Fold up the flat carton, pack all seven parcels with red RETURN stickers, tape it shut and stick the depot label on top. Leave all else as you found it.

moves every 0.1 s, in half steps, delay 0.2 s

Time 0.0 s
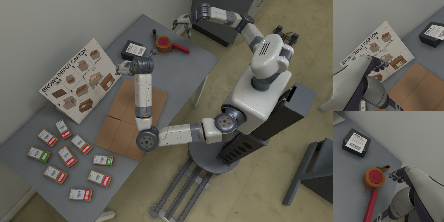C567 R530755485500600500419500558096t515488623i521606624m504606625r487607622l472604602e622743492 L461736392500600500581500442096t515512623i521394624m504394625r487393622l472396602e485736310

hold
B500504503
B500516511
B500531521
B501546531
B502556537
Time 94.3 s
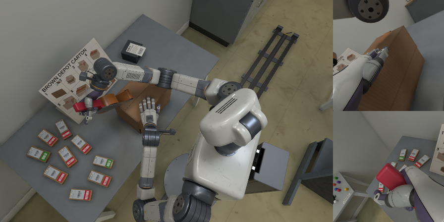C567 R426709317518545413410543504000t538538621i519534576m505532575r492527573l482528574e503726382 L488769349497595531511531406030t555396574i526356596m504346600r482355597l460378585e484766237

R496520434474470488500e475488450 Li500502502
R500512463485484493500 Lm500502503r500502502
L500504500i500502503r500502503
Li500503503m501503505
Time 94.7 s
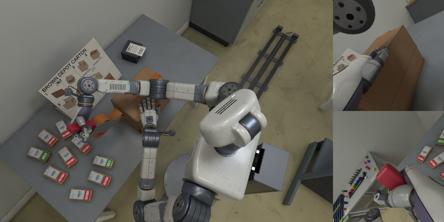C567 R425713299549519415420548464000t538538621i519534576m505532575r492527573l482528574e496725367 L488770349497595532511532406032t555396574i527355595m504344599r482354596l460378585e484766236

Lm501504505
R499498502506500500500 Li501502502m501505505r500503503
Li501502503
Li500503503
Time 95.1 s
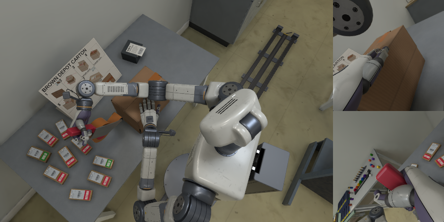C567 R425713297552516416421548461000t538538621i519534576m505532575r492527573l482528574e495725366 L488770349496595532511533406031t555396574i527356596m504345600r482354597l460378585e484766236

Lm500504505
R500500500504500501500
R500504500 Li500503503
R503526500507500501500e507502514 Li500503504m500505505
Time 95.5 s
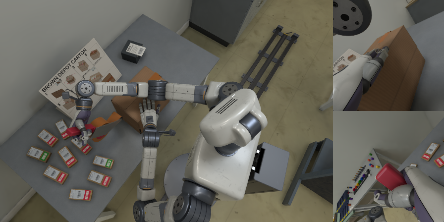C567 R425713298552517416422548461000t538538621i519534576m505532575r492527573l482528574e495724365 L488770349496594533511533406030t555396574i527357597m505346601r482355597l460378585e484766236

R504550501510500498500e513508519 Lm500505505
R507562504511500499500e514514517
R509560505511500499500e515520510 Li500502503m500505506
R512548510e517520514 Li500502502
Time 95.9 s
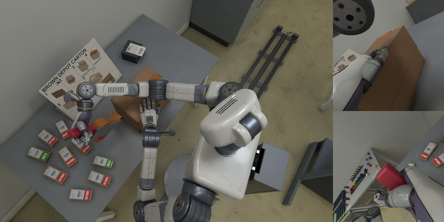C567 R426718297552520417421549463000t538538621i519534576m505532575r492527573l482528574e496725367 L488770349496594533511533406030t555396574i527357597m504346601r482355597l460378585e484767236

R515534516
R517520523 Li500501501
R518514526 Li500502502
R517506523
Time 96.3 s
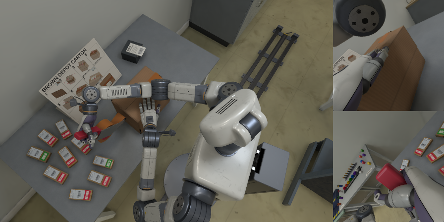C567 R428728299552523418421551465000t538538621i519534576m505532575r492527573l482528574e499729370 L488770349496594533511533406030t555396574i527357597m504346602r482355598l460378585e484766236

R514500520 Li500502502
R510498513 Lr500501501
R507500511
Li499501502
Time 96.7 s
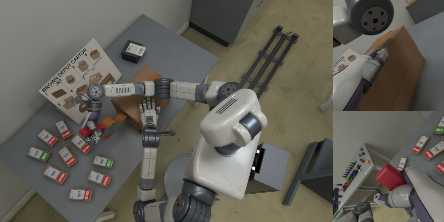C567 R431730303552523418421550464000t538538621i519534576m505532575r492528573l482529575e502732373 L488770349496594533511533406030t555396574i527357597m504346602r482355598l460378585e484766236

Rt501503499
Lm500506506
hold
Li499501501
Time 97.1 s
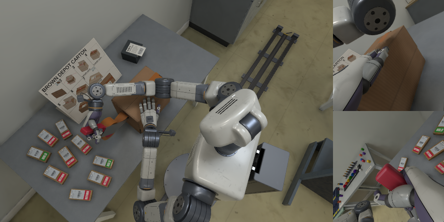C567 R432730304552522418421549463000t538537621i519534576m505532575r492528573l482529575e503733374 L488770349496594533511533406030t555396574i527356597m505346601r483355597l460378585e484766236

R499496504
R499490504 Li499501500m499506507
R502480504 Li499500500
R502472504 Li499501501
R502466504 Li499502502
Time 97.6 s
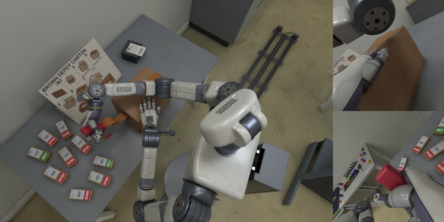C567 R432730304552522418421549463000t539538621i519534576m505532575r492528573l482529575e503733374 L488770349496594533510533406030t555396574i527356597m505346601r483355597l460378585e484766236

R500464506507502498500 Li500502501m499506506
R503460505504502498500 Li500502501
R503458508503502500500 Li500502502
R511446518496502505500 Li500501501m499507507
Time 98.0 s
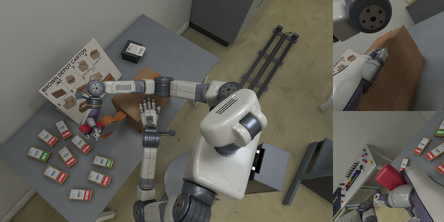C567 R432724305552522418421549463000t539538621i519534576m505532575r492528573l482529575e502731375 L488770349496594533510533406030t555396574i526357597m505346601r483355597l460378585e484766236

R521432531488502511500 Li500500501
R535424548477500517500 Li500501501
R548424564469500524500e544530540 Li500501502r500501502
R551442567467500527500t499502500e553536543 Li500502502
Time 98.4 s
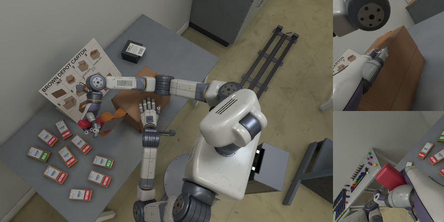C567 R434714307550520416418543461000t539538621i519534576m505532575r492528573l482529575e503730377 L488770349496594533510533406030t555396574i527357596m505346601r483355597l460378585e484766236

R546466560472500524500e551538533 Li500502503m499507507
R533484544480500517500e540532518 Li500501502r499500500
R522494529487500510500e528524508 Lm499507508r499500500
R515496523491500508500e519516506 Li500501500
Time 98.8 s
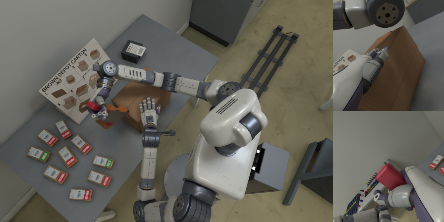C567 R443702319548509413413519455000t539538621i519534576m505532575r492528573l482529574e512737384 L488770349496594533511533406029t555396574i526357597m504347602r482355598l460378585e484766236

R515498523492498506500e519516506 Li500504504
R518496528492498506500e520516507 Li500503502r500500501
R525496535490498505500e528518511 Li500501501m499507507r500500499
R533498544490500505500e534520516 Lr500499498
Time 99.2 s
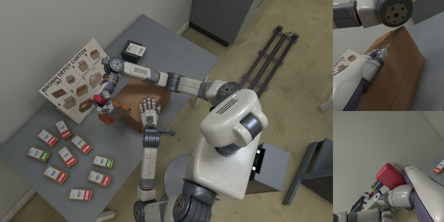C567 R448700325547506412412510454000t538539621i519534576m505532575r492527573l482528574e516740386 L488770349496594533511533406030t555396574i526357597m504346602r482355598l460378585e484767236

R541498556490500505500e543520521 Lm499507507r501500500
R546500566492500503500e547520525 Lr500499499
R551500573492500503500e553518527 Li501501501
R554502575493500505500e553518527 Lr500499498
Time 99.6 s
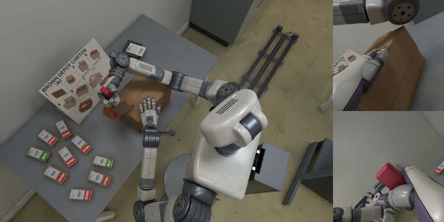C567 R454699333547504412412505453000t539539621i519534576m506532575r492527573l482528574e522742389 L488770349496594533511533406029t555396574i526357597m504347602r482356598l460378585e484767236

R554500575492498506500e553514524 Lr500499498
R554502575490498505500e553514524 Li500500501
R554500575492498503500e553512521 Lr500499499
R554502575492500503500e551510520 Lr500499498
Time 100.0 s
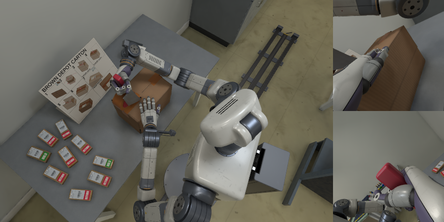C567 R465698347547503412412501453000t539539621i519534576m506532575r492527573l482528574e531745395 L488770349496594533511533406030t555396574i527357597m504347602r482355598l460378585e484767236

R553502577492500503500e553508519 Li500503503
R554502578490498505500e551506517 Li500504504r500499498
R554502575489498504500e548506515 Li500503502r500499497
R554502575e546504513 Li500500499r500499497
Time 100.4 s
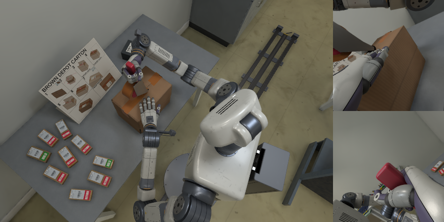C567 R476697361547501412412497453000t539539621i519534576m506532575r492527573l482528574e541745401 L488770349496594533511533406030t555396574i527357598m504347602r482355598l460378585e484766236

R554502578492500503500e546502513 Lr500499497
R543504563492500503500e536502510 Lr500498496
R523504535e519504503 Lr500497495
Re507506498 Lr500497494
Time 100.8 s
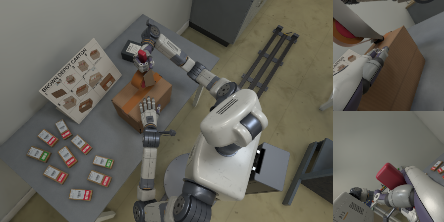C567 R487696376547499412412493453000t539539621i519534576m506532575r492527573l482528574e550744405 L488770349496594533511533406029t555396574i527357597m504347602r482356599l460378585e484766236

Lr500496493
Lm499506507r500496492
Li500500501r500496494
R500498506 Lm499507507r500501500
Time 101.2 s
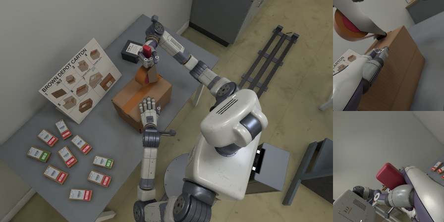C567 R490696380547499412412491453000t539539621i519534576m506532575r492527573l482528574e552744406 L488770349496594533511533406030t555396574i527357596m505346602r482354597l460378585e484767236

R502492510500502500500 Lm499506506r500503505
R513490519507506501500 Lr500504505
R525496526520512504500 Li499500500m499507507
R544522538533518507500 Li500501501m499508508r500501501
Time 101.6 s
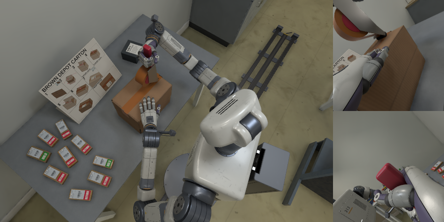C567 R491695380547498412412492453000t539539621i519534576m505532575r492527573l482528574e552744406 L488770349496594533511533406030t555396574i527356597m504346601r482353594l460378585e484767236

R560548546546522511500
R571572550555520513500e607472526 L500498500i500501500
R575582548561514515500e625458525 L498488499i500501501
R576590544557504517500e628448520 L498468499
